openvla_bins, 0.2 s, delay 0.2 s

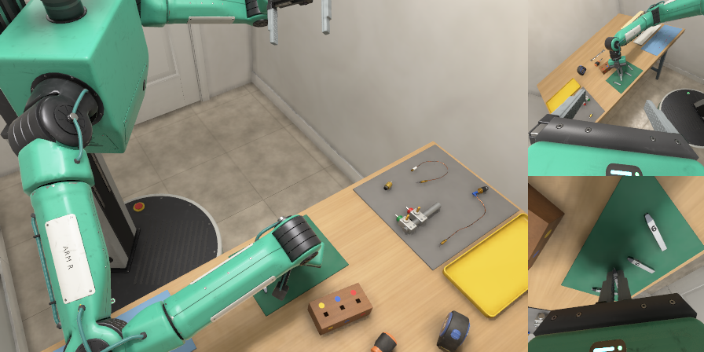R 74 190 911, 7 35 93, -98 -15 13, 7. L 74 -303 839, 2 100 0, -87 2 50, 110. Camera 842, -1 -65 -76

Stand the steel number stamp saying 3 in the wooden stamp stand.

132 126 113 101 118 123 0 128 128 128 128 128 128 255
